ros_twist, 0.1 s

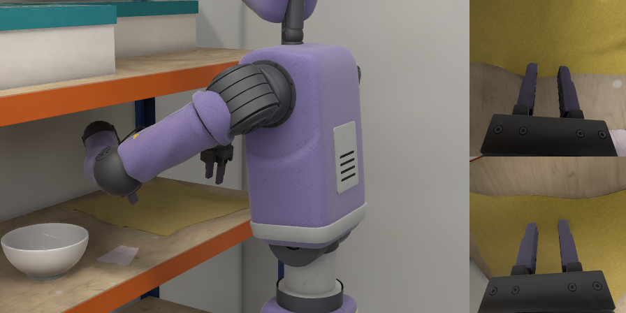R 413 -307 851, 26 -21 -94, -95 12 -28, 22. L 438 -19 869, 14 -59 -80, -94 17 -29, 22. Camera -551 1138 1289, 52 -83 -22, -85 -53 0

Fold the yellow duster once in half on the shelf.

right_twist: {linear: {x: 0.012, y: -0.003, z: -0.001}, angular: {x: 0.00, y: -0.02, z: -0.06}}
right_gripper: {position: 0.022}
left_twist: {linear: {x: 0.012, y: 0.000, z: 0.001}, angular: {x: 0.00, y: 0.00, z: 0.00}}
left_gripper: {position: 0.022}
